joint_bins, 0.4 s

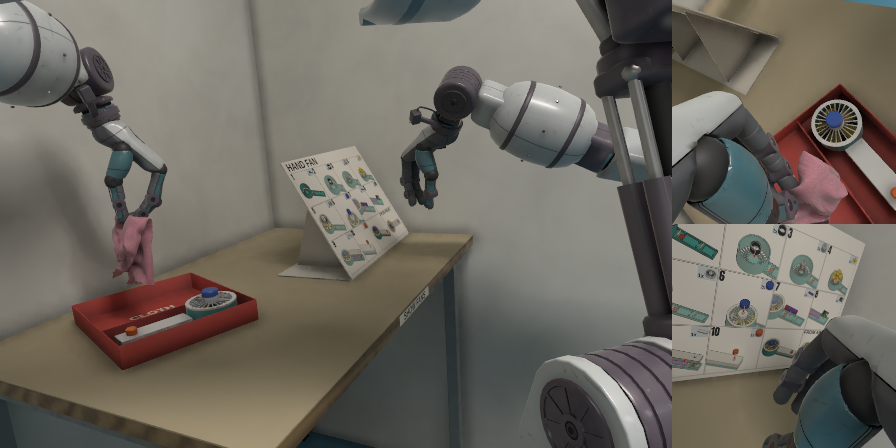R joints 49 30 -47 122 20 -91 46, 613 -36 160, 1 0 -100, 99 17 1, 32, tips 22 32 153, 30 84 155, 6 84 154. L joints 66 85 -58 101 100 -72 -56, 532 563 212, -12 31 -94, -35 88 33, 0, tips 21 -49 152, 29 -67 154, 6 -63 152. Torso joints 523. Base. Camera -432 378 358, 96 -20 -21, -22 -97 -8

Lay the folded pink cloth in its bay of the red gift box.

127 128 128 128 128 129 128 68 128 128 128 128 128 128 128 128 128 141 127 113 108 132 131 125 0 128 128 128 128 128 128 128 128 128 129 128 128 128
